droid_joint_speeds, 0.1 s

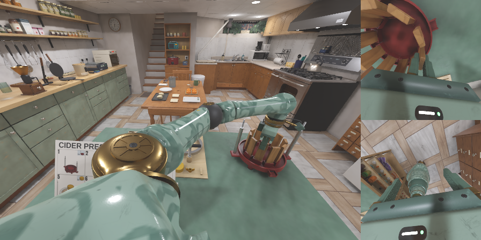R joints 154 93 -123 131 -130 141 -159, 298 -395 270, 0 1 -100, -57 -82 -1, 110. L joints 86 42 -71 56 116 -117 -7, 596 392 145, -1 0 -100, -85 -52 1, 11. Torso joints 345. Base. Head 72 31. Camera 92 86 555, 27 81 -51, 95 -31 0

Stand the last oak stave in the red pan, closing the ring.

[0.00, 0.00, 0.00, 0.00, 0.00, 0.00, 0.00, 0.00, -0.05, 0.01, 0.01, 0.02, -0.05, 0.06, -0.03, 1.00, 0.000, 0.000, 0.000, 0.00, 0.00, 0.00]
